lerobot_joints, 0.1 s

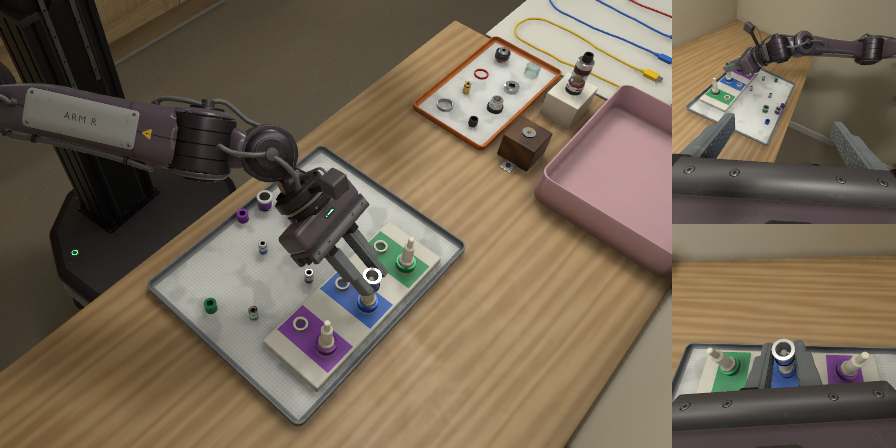R joints 47 23 -52 65 -16 -42 -116, 762 -153 92, 78 1 -63, 2 -100 0, 23. L joints 71 64 -59 90 -65 45 -124, 535 185 316, 7 -89 -45, -96 -18 21, 110. Torso joints 812. Camera 952 -529 790, -32 49 -81, 81 59 4
{"right_j1.pos": 47.0, "right_j2.pos": 23.4, "right_j3.pos": -51.5, "right_j4.pos": 65.5, "right_j5.pos": -15.6, "right_j6.pos": -42.4, "right_j7.pos": -115.5, "right_grip.pos": 21, "left_j1.pos": 70.5, "left_j2.pos": 63.7, "left_j3.pos": -59.4, "left_j4.pos": 89.8, "left_j5.pos": -65.4, "left_j6.pos": 44.5, "left_j7.pos": -123.8, "left_grip.pos": 100, "t1.pos": 811.7}

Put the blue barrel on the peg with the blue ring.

{"right_j1.pos": 46.7, "right_j2.pos": 22.9, "right_j3.pos": -52.9, "right_j4.pos": 63.5, "right_j5.pos": -13.7, "right_j6.pos": -40.8, "right_j7.pos": -115.9, "right_grip.pos": 18, "left_j1.pos": 70.5, "left_j2.pos": 63.7, "left_j3.pos": -59.4, "left_j4.pos": 89.8, "left_j5.pos": -65.4, "left_j6.pos": 44.6, "left_j7.pos": -123.8, "left_grip.pos": 100, "t1.pos": 811.7}
